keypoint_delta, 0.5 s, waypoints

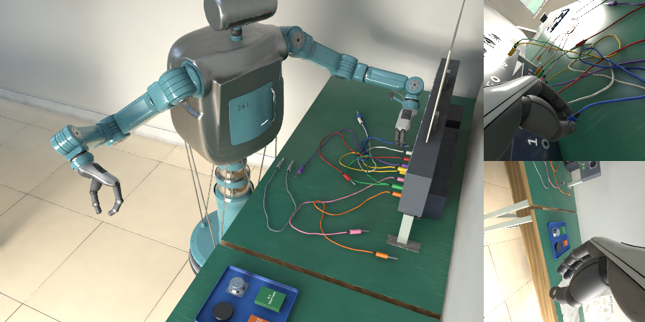R -426 890 928, -7 85 -52, 99 1 -13, 25, tips 15 27 124, 21 67 125, 4 67 125. L 572 1068 1438, 4 100 -7, 43 5 90, 8, tips 15 -35 124, 21 -58 125, 4 -58 125. Base. Camera 1114, -3 62 79, 100 4 0

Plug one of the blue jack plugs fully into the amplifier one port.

R500500500495500501504500500t500500500i500501500m500500500 L505498497496500495500500509t502482493i499512495m500506497 B500500500
